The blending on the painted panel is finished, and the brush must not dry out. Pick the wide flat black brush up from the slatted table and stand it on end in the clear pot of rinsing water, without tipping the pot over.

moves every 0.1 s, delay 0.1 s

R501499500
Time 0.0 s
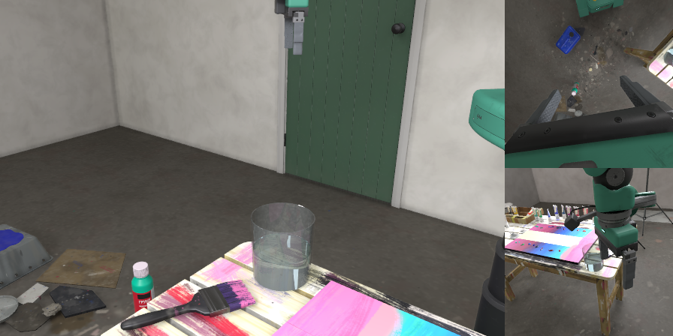C523 R529539538501600500509500400110e583447524

R501501500
R500508500e500509500
R500516500e500518500
R501522500e500523500
R501523500e500523500
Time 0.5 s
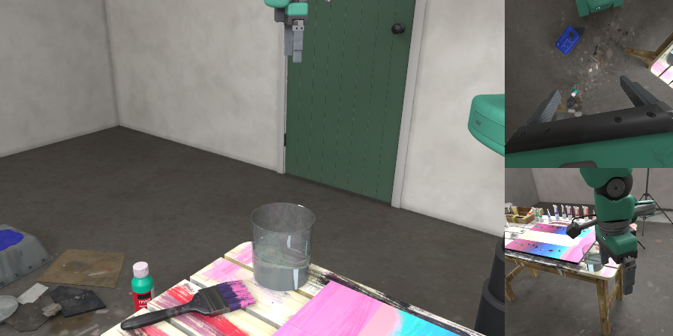C523 R529544538501600500509500400110e582451524

R500521501e499522501
R500517500e500519500
R501509500e502514499
hold
hold
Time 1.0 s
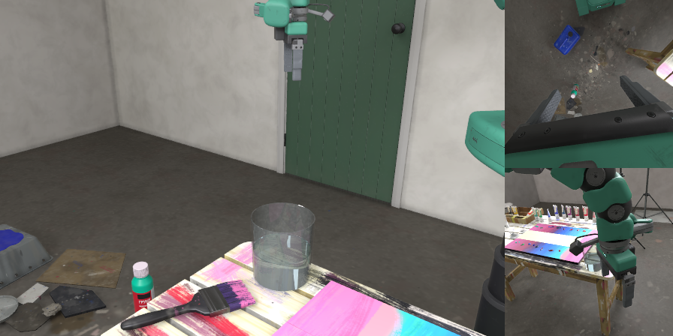C523 R529554538501600500509500400110e582462524

hold
hold
R499499497500500500460
R494502485499499502460
R488506471499498505460
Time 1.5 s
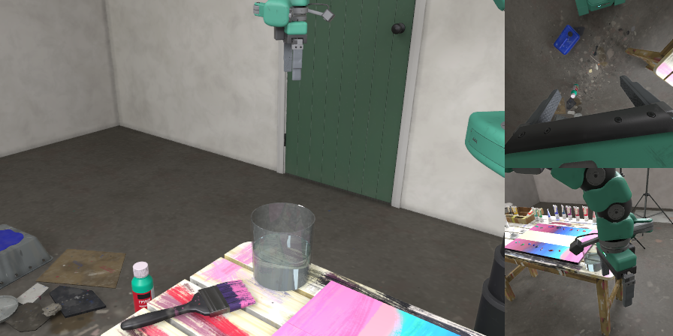C523 R528554536500600500509500400101e582463524

R483509460499497507460
R481510455498497507463
R479510452497497508500
R480510453497497508500
R479509452498497508500
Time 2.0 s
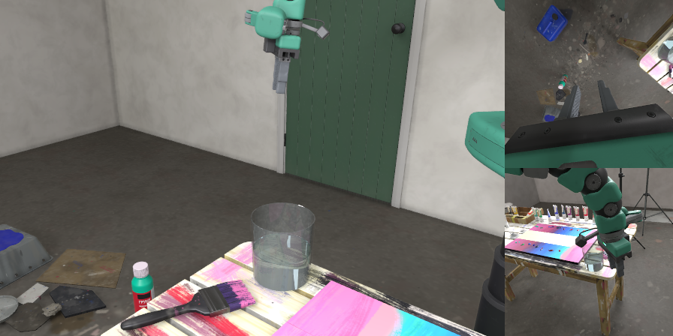C523 R517560514488599497514499401033e579465512

R480510452498497508500
R480510451497497509500
R480510452497497508500
R479510452497496508500
R480511452498496508500
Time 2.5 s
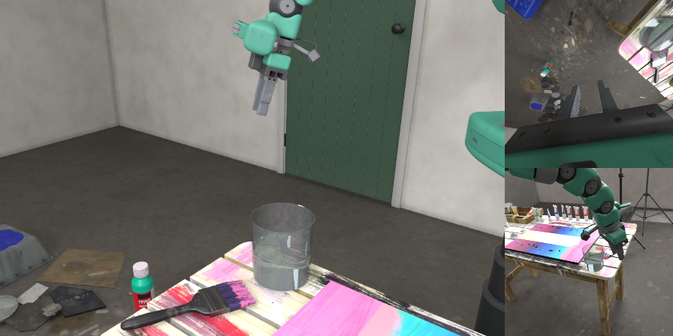C523 R505566488474596492520498402033e575470497

R480511452498497508500
R480511452497497508500
R480510452497497509500
R480509451497497509500
R480510451497496508500
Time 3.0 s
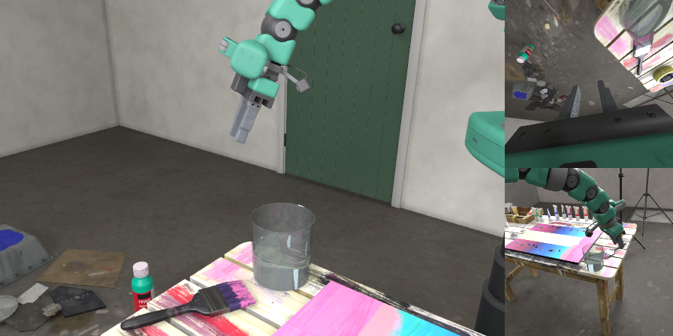C523 R493573462461591487526498404033e570478481

R479510453498497508500
R479509452498497509500
R480510452497496509500
R479510452497496509500
R479508451497497508500
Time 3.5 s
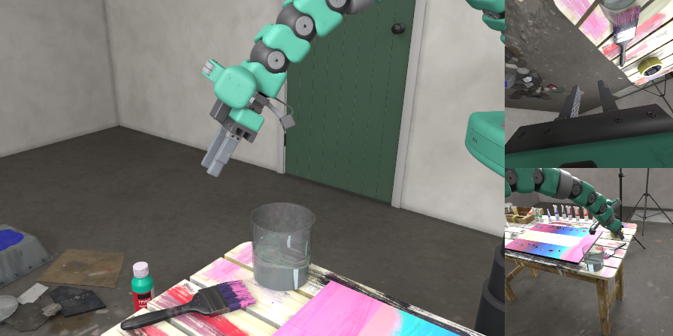C523 R481579436450584481533498405033e565490465

R481511452498497508500
R480511453498497508500
R482516454498497507500
R481520457497497507500
R484527460
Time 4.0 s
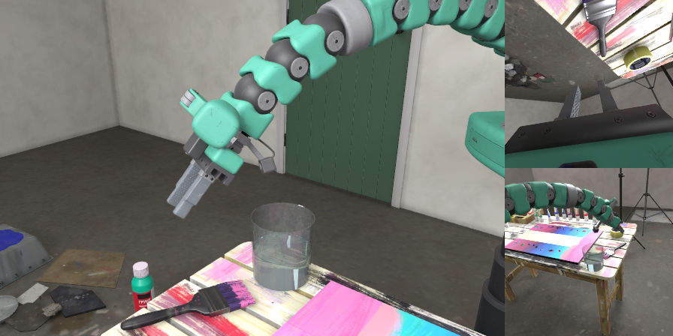C523 R470585413441578477537500407033e559508451

R487529466499499503500
R490526474
R493521482
R497511491
hold
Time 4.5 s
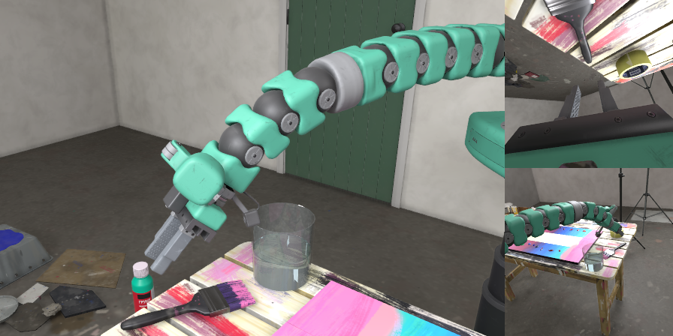C523 R463600396439575474539500408033e554532442

R500497500
hold
R500501500
R501510500
R501521499
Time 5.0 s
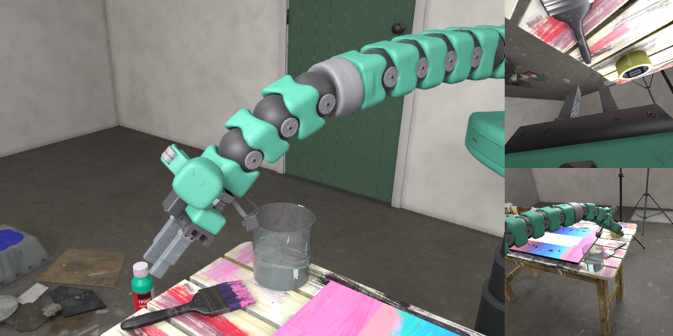C523 R463601395438574474539500408033e554534442

R501530498
R501533498
R501530499
R501526500
R501519500
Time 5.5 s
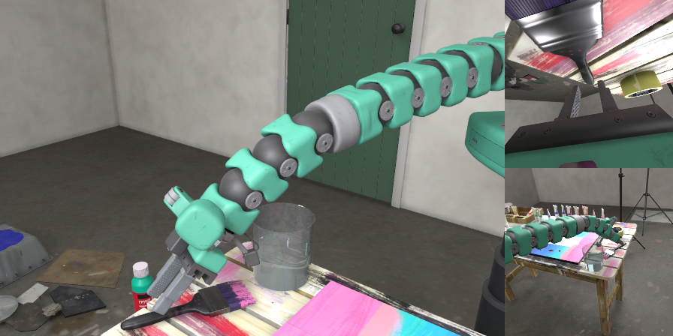C523 R463618395439575474539500408033e554548441

R501513500
R501507500500499500500
R501502500
hold
hold
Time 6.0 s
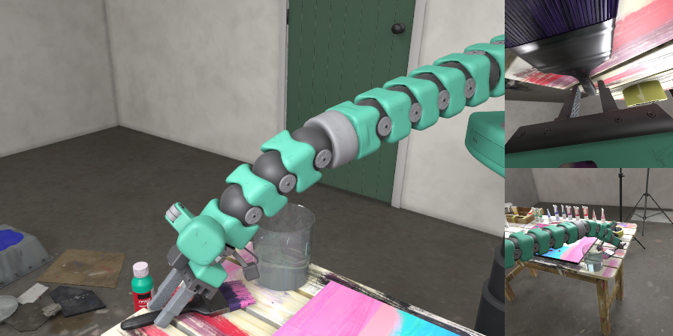C523 R463623395439574474540500408033e554555441

hold
hold
hold
R501498500
hold
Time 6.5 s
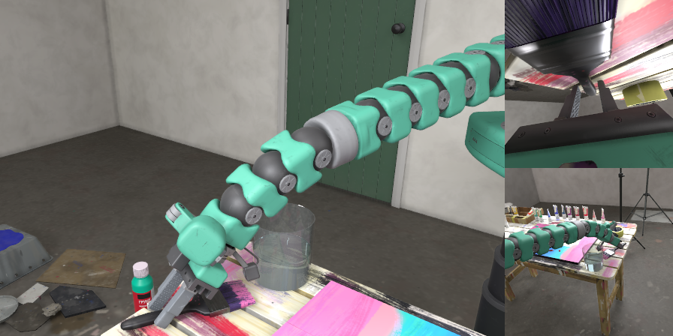C523 R463623394439574473540500408033e554555441

hold
R501498500500500500467
hold
hold
hold
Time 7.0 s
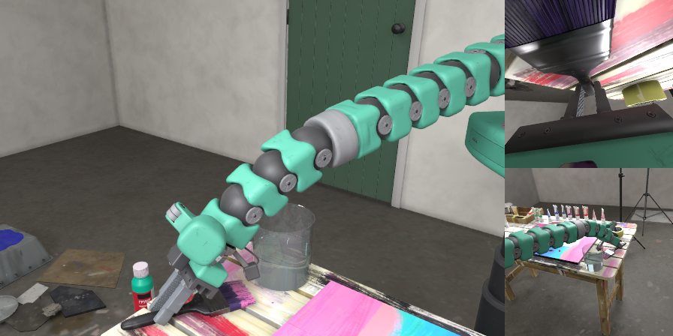C523 R463623394439574474540500408020e554555441

R500491500
R500477500
R500462500
R500450500
R501444501
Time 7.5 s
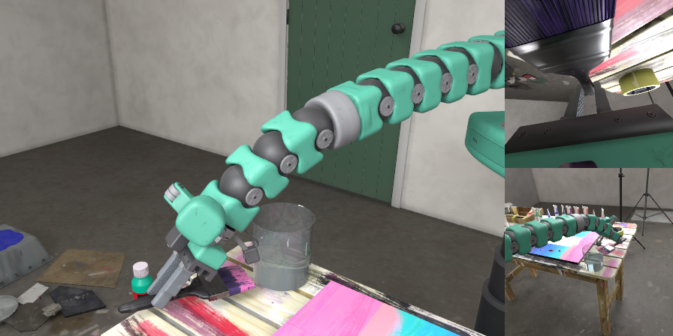C523 R463611394438574473540500408020e554547441

R502445502
R507450504
R515465509
R522477514
R526484517
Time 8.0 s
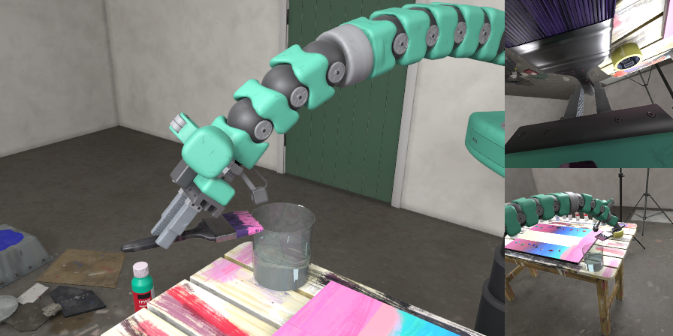C523 R467588397438574473540500408020e557521443

R529492519
R530498521
R533501523
R536503525
R534507523
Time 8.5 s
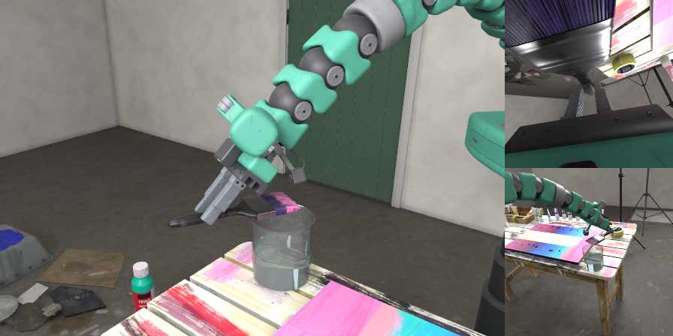C523 R484586409438574473540500408020e568502446

R526511517
R516511511
R507504505
hold
hold
